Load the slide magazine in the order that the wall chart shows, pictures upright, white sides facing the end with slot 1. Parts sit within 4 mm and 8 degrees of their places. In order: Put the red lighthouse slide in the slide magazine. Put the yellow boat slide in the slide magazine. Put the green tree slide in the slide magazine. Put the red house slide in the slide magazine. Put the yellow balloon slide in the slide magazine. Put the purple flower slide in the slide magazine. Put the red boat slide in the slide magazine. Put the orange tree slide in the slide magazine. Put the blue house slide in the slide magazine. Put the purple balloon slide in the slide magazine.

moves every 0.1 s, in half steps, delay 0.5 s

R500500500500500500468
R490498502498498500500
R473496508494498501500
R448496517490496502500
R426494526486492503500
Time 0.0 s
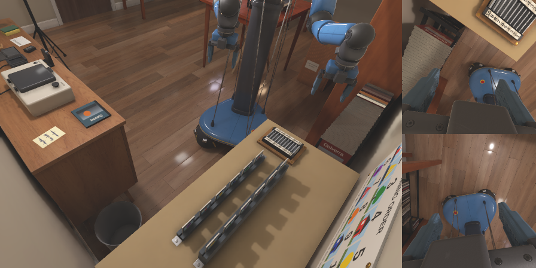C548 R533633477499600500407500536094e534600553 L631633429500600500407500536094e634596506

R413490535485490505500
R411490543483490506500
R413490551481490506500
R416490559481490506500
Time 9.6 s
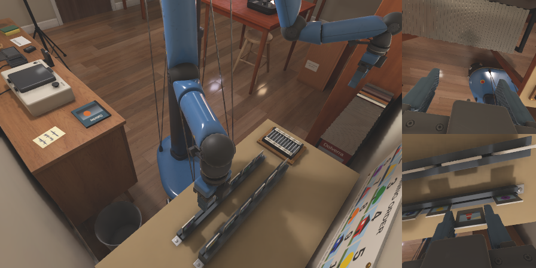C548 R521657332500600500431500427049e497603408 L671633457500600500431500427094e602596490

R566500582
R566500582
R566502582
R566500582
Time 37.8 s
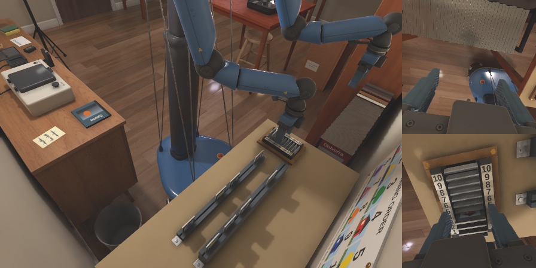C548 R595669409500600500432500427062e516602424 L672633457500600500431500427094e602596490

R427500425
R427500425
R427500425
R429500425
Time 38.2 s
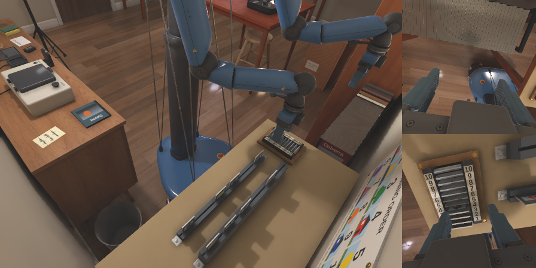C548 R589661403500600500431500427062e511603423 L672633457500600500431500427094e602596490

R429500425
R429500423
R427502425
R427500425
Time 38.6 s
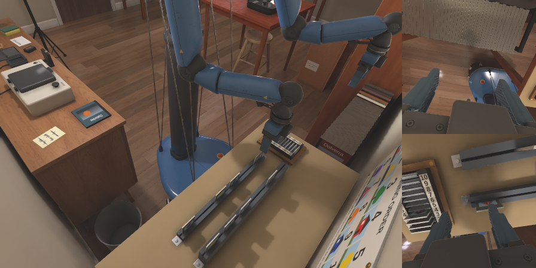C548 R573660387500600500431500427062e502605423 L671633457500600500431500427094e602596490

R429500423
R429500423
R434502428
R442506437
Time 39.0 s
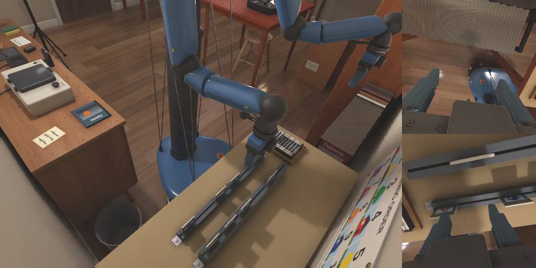C548 R557660370500600500431500427062e497605423 L672633457500600500431500427094e602596490

R456510454
R473510471
R489506486
R497502496
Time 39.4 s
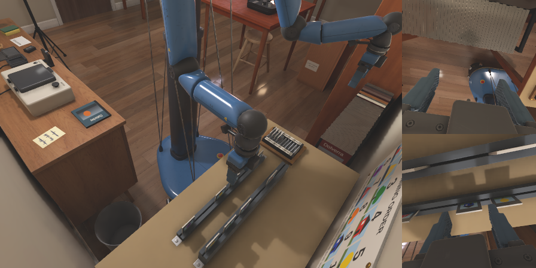C548 R541661354500600500431501427062e496605420 L671633457500600500431500427094e602596490

hold
hold
R500512500
R502526500
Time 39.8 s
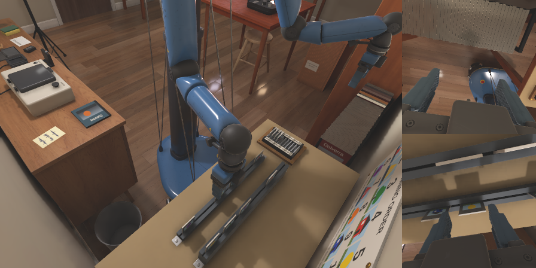C548 R531663343500600500431500427062e497604415 L671633457500600500431500427094e602596490

R502530500
R500526502
R500518500
R500510500
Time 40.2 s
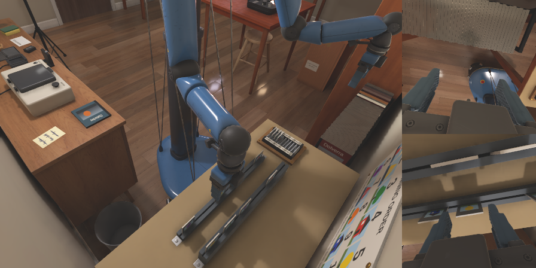C548 R531663343500600500431500427062e497604415 L672633457500600500431500427094e602596490

R500504500
hold
hold
R500500500500500500485
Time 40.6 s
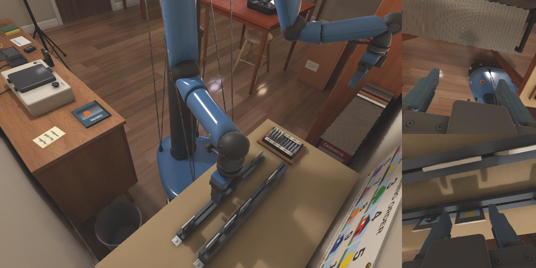C548 R531669343500600500432500427062e497604415 L671633457500600500431500427094e602596490

hold
R500498500
hold
hold
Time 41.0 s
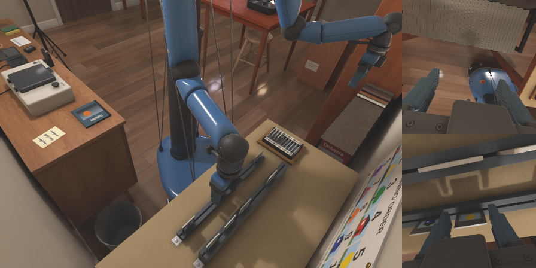C548 R531670343500600500432500427062e497604415 L671633457500600500431500427094e602596490

R500500500500500500496
hold
hold
hold
hold
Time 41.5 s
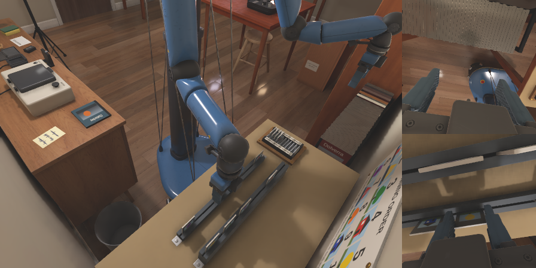C548 R531670343500600500432500427049e497604415 L671633457500600500431500427094e602596490

R498482500
R500462502
R503444504
R508434509
R521440522
R538456537
R556474554
R569488567
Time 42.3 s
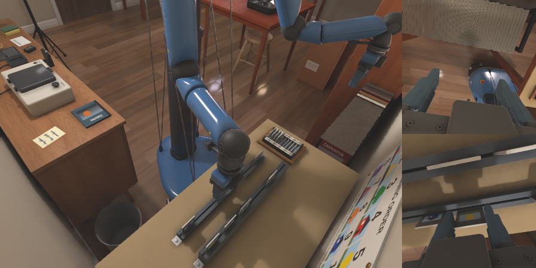C548 R532663343500600500431500427049e497604415 L671633457500600500431500427094e602596490

R575496574
R578500578
R580500577
R580500577
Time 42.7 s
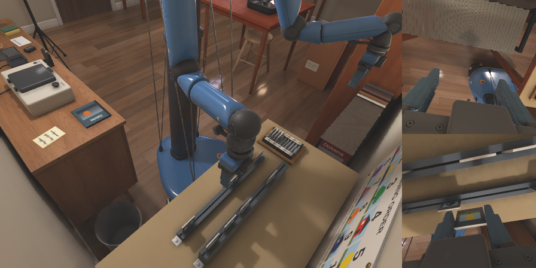C548 R538653349500600499431499427049e497605417 L671633457500600500431500427094e602596490

R580500577
R580502579
R582500579
R582500577
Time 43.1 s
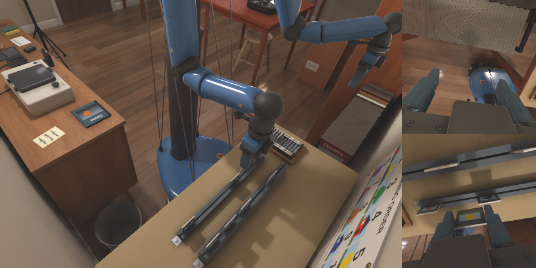C548 R554652365499600499431499427049e498605421 L672633457500600500431500427094e602596490

R580500577
R580502577
R574510570
R564520560
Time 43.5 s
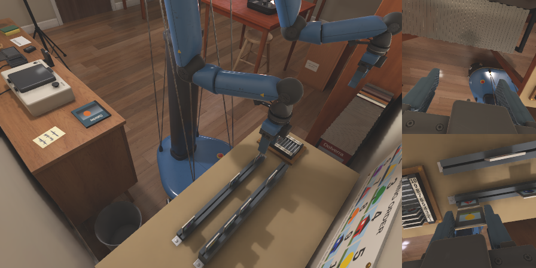C548 R572652383499600499431499427049e502605422 L671633457500600500431500427094e602596490

R543526540
R523528522
R508518507
R500506502502500500500
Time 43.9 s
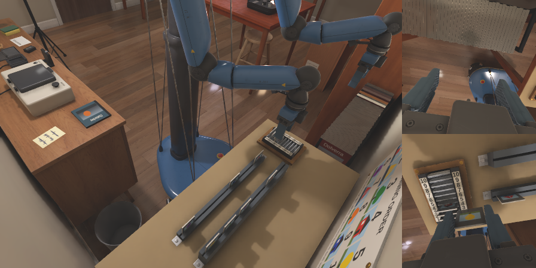C548 R589653399500600499431499427049e511603422 L672633457500600500431500427094e602596490

hold
hold
R500516498
R500534498
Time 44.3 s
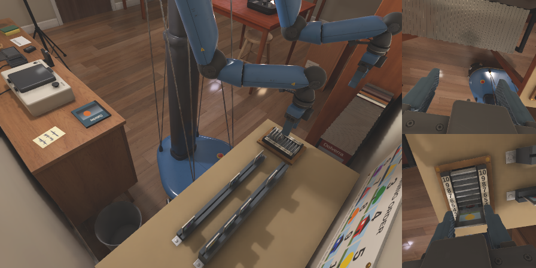C548 R597658407500600499431499427049e519601423 L672633457500600500431500427094e602596490

R498536500
R500532500
R500530500
R500528500
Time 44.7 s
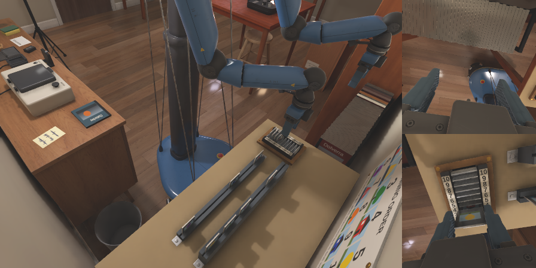C548 R597659407500600500431500427049e519601423 L671633457500600500431500427094e602596490

R500524500
R500518500
R500510500
R500504500500500498513
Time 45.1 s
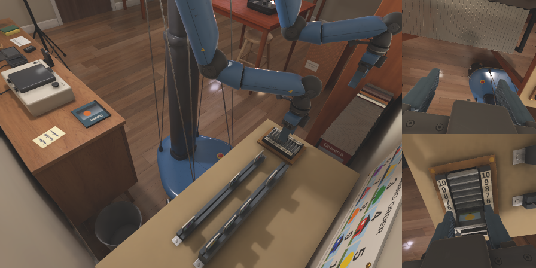C548 R597667407500600500432500427049e519601423 L672633457500600500431500427094e602596490

hold
R498500500500500500500
hold
hold
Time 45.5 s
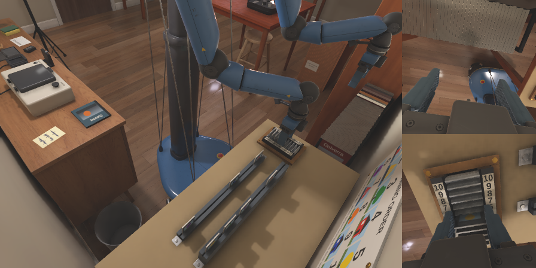C548 R597672407500600500432500427049e520600423 L672633457500600500431500427094e602596490

hold
hold
hold
R500484500
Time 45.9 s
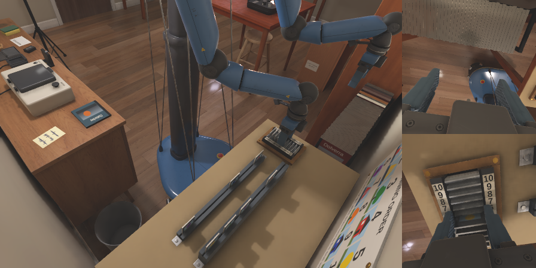C548 R597672407500600500432500427059e519601423 L671633457500600500431500427094e602596490

R500468500
R495458495
R485458487
R467466470
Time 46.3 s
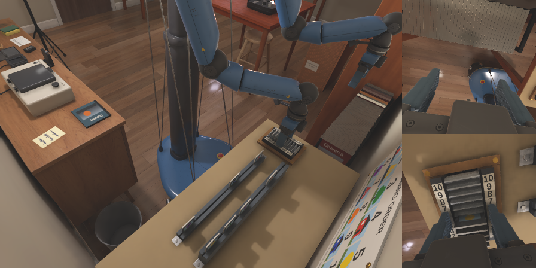C548 R597672407500600500432500427062e519601423 L672633457500600500431500427094e602596490

R449474451
R435486436
R430496429
R427500427
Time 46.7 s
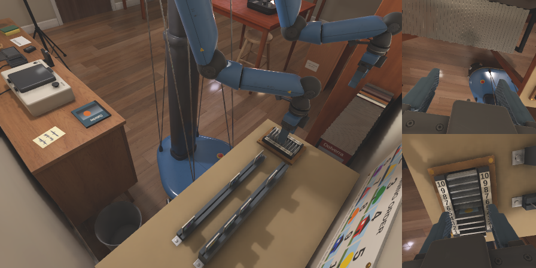C548 R596665406501600500432500427062e518601423 L672633457500600500431500427094e602596490

R425500426
R425500426
R425500426
R425500426
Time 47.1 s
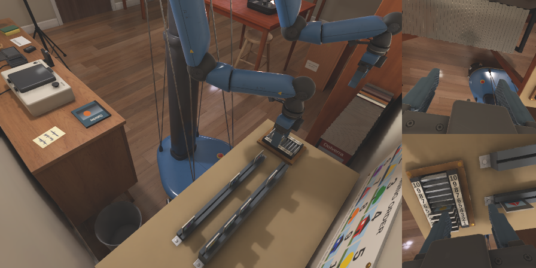C548 R585661395500600500431501427062e510603422 L672633457500600500431500427094e602596490

R425500426
R427500425
R427500423
R427500423
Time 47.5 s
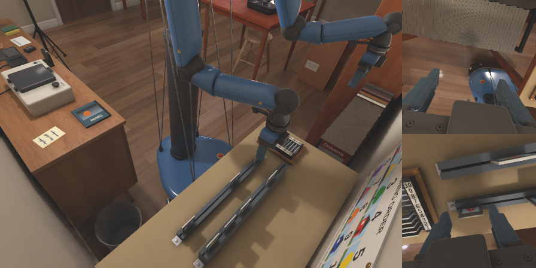C548 R568661378501600501431501427062e502605422 L672633457500600500431500427094e602596490

R427500425
R425500426
R425500424
R427498423
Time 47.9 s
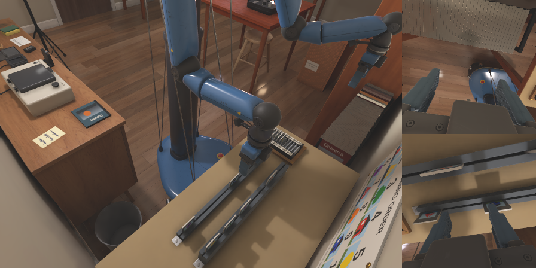C548 R552661362501600501431501427062e498605421 L671633457500600500431500427094e602596490

R427500423
R427500423
R427500425
R430502429498500500500
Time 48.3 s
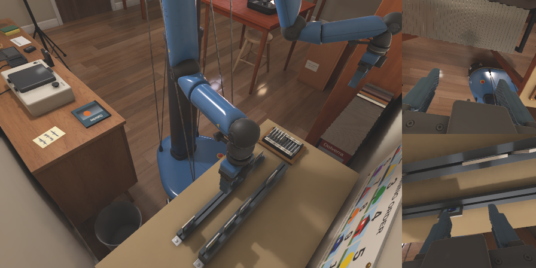C548 R533661344501600501431501427062e497604415 L672633457500600500431500427094e602596490

R438504437
R454508455
R471510471
R487506488
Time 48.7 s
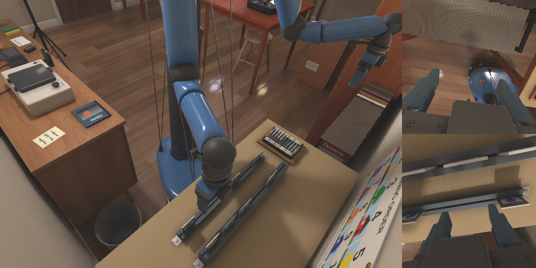C548 R517661327500600501432501427062e497602404 L672633457500600500431500427094e602596490

hold
hold
hold
R500500500
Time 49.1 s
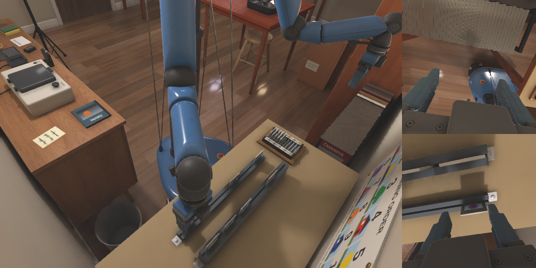C548 R507663317501600501432501427062e495599396 L671633457500600500431500427094e602596490

R500506500
R502518502
R503528504
R502528502
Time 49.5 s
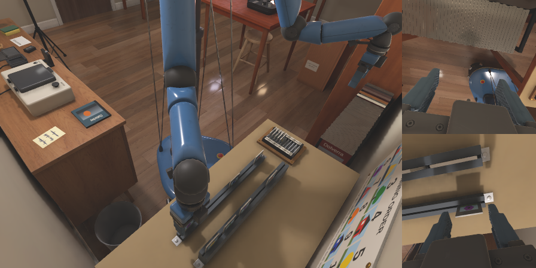C548 R506663317500600500432500427062e495599395 L672633457500600500431500427094e602596490

R500522500
R500514500
R500508500
hold
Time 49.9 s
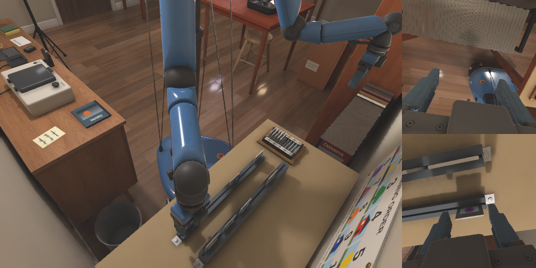C548 R507666317500600500432500427062e495599395 L671633457500600500431500427094e602596490

hold
R500500500500502500485
hold
hold
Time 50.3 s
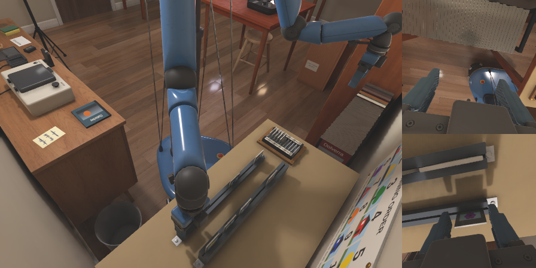C548 R507670317500600500432500427062e495599395 L672633457500600500431500427094e602596490

hold
hold
R498498502500498500496
hold
hold
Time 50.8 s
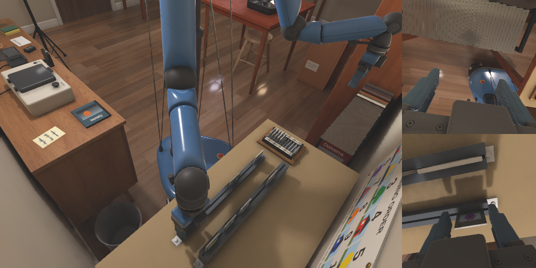C548 R507670317500600500431500428055e495599395 L672633457500600500431500427094e602596490

R500500500
hold
hold
R500482500
